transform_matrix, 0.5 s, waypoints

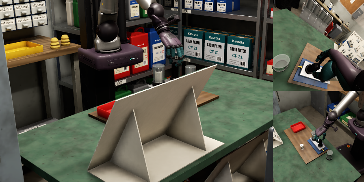R 540 75 138, -1 1 -100, 100 4 -1, 34, tips 15 22 125, 24 71 126, 7 71 125, -10 40 66, -22 39 59. Base. Camera 1927 -962 629, -81 49 -34, 53 85 -3
matrix: -0.038 0.999 -0.012 0.540 0.999 0.038 0.007 0.075 0.008 -0.012 -1.000 0.138; gripper: 0.034; thumb: 0.015 0.022 0.125; index: 0.024 0.071 0.126; middle: 0.007 0.071 0.125; ring: -0.010 0.040 0.066; little: -0.022 0.039 0.059
base: 0.000 0.000 0.000

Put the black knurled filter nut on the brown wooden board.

matrix: 0.683 0.730 -0.003 0.540 0.730 -0.683 0.001 0.075 -0.001 -0.003 -1.000 0.140; ring: -0.010 0.039 0.066; little: -0.021 0.039 0.059
